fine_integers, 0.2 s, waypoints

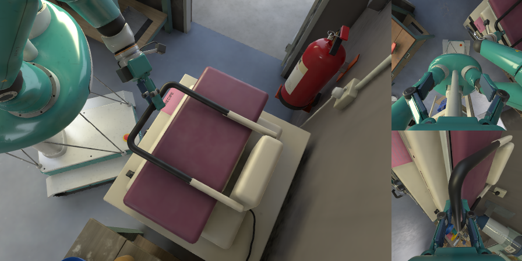R 394 -291 176, 25 -73 -63, 47 -48 74, 19. L 304 -4 547, 0 0 -100, 0 -100 0, 96. Camera 390 -637 827, 12 35 -93, 96 -28 2
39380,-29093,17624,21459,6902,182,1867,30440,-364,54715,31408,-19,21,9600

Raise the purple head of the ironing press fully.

39436,-29117,17712,21456,6883,198,40,30434,-368,54718,31408,-19,27,9600
